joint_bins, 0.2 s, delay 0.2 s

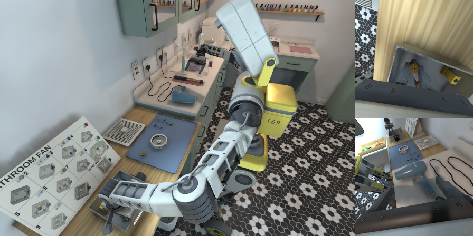R joints 72 72 -69 50 -42 100 -98, 442 -464 241, 14 81 -57, 98 -17 0, 110. L joints 92 77 -120 78 -83 63 93, 391 532 50, 0 0 -100, 100 7 0, 23. Torso joints 458. Base. Camera 101 685 773, 29 -71 -64, -93 -38 0

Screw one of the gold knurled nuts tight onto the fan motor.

128 128 128 128 128 128 128 255 123 128 134 128 126 129 45 40 128 128 128 128
